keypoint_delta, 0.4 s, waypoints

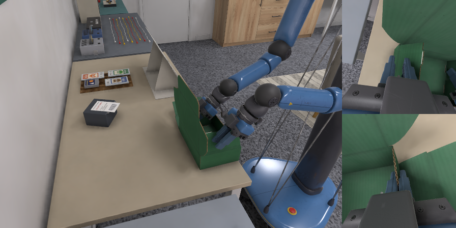R 76 657 843, -72 66 -22, -29 1 96, 7. L 155 565 613, -60 79 -7, -29 -13 95, 19. Base. Camera 1492, -1 58 81, 100 1 0

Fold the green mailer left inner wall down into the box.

R503521504492496510497496497 L488524524495508529524500430 B500500500
